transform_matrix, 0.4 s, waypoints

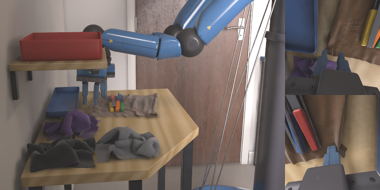R 608 -80 15, 0 0 -100, 100 -7 0, 0. L 660 154 55, 9 -3 -100, -99 8 -9, 26. Base. Camera 638 1354 402, -13 -96 -27, -99 13 0
right matrix: 0.073 0.997 0.000 0.608 0.997 -0.073 0.000 -0.080 0.000 0.000 -1.000 0.015; gripper: 0.000
left matrix: -0.086 -0.992 0.088 0.660 -0.996 0.083 -0.032 0.154 0.025 -0.090 -0.996 0.055; gripper: 0.026
base: 0.000 0.000 0.000

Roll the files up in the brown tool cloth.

right matrix: 0.073 0.997 0.021 0.628 0.997 -0.073 -0.001 -0.081 0.000 0.021 -1.000 0.015; gripper: 0.020
left matrix: -0.074 -0.997 0.034 0.665 -0.997 0.074 -0.008 0.156 0.006 -0.034 -0.999 0.036
base: -0.001 0.000 0.000
